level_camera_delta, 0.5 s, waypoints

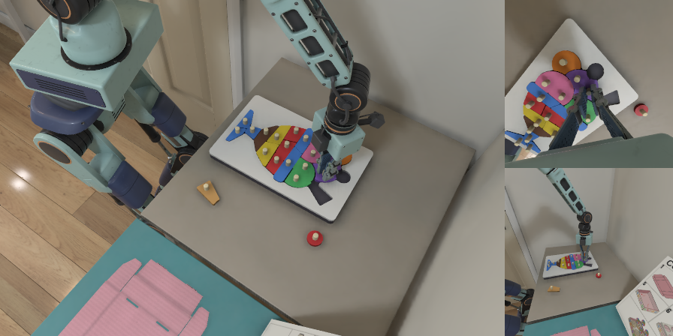R 170 840 503, 0 100 0, 47 0 -88, 10. Base. Camera 1634, 0 86 52, 100 0 0

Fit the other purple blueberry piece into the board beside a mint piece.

R500501500500500500515 B500500500
